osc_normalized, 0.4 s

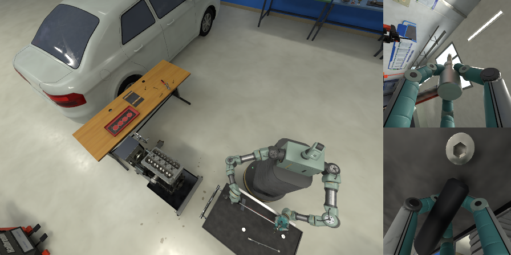R 492 -395 849, 11 15 -98, -96 25 -7, 5, tips 0 -10 146, 9 5 146, -9 6 147. L 589 -83 1070, 60 -50 62, 21 85 48, 15, tips 0 20 145, 12 -5 145, -12 -6 145. Base. Camera 725 -582 2515, -43 -25 -87, -37 92 -9

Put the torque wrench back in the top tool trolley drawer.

[0.000, 0.000, 0.000, 0.000, 0.000, 0.000, 0.21, 0.006, -0.143, -0.004, 0.135, 0.081, -0.009, -0.081, 0.044, -0.001, 0.000, 0.000, 0.000, 0.000, 0.000, 0.000, 0.63, 0.000, 0.000, 0.000, 0.000, 0.000, 0.000, 0.000, 0.000, 0.000, 0.000, 0.000, 0.000]
